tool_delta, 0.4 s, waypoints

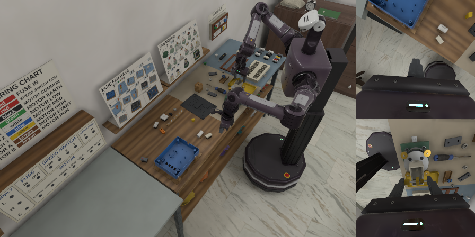R 367 1229 1414, 10 99 13, -79 -1 62, 60. L 179 1203 930, -20 98 -4, 21 8 97, 0. Base. Camera 1440, -5 76 65, 100 6 0

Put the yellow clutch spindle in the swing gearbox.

R501500508500500500490 L500501500500501500500 B500501500
